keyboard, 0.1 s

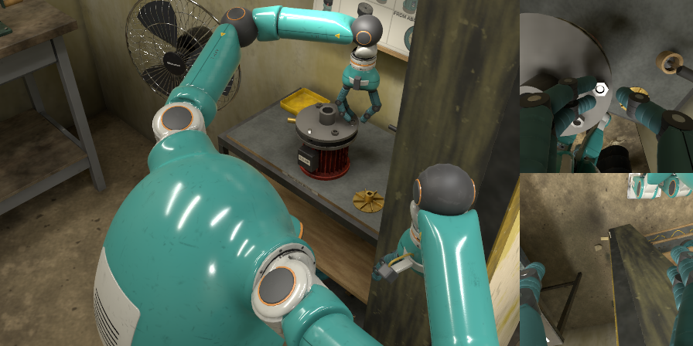R 218 723 508, 0 100 0, -53 0 85, 126, tips 0 -75 146, 12 74 147, -12 74 147. L 222 835 1153, -1 100 0, 91 1 -41, 20, tips 0 19 146, 12 -18 147, -12 -18 147. Base. Camera 1024, -2 66 75, 100 3 0

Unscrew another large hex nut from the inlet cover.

L> a1 s1 e12 x1
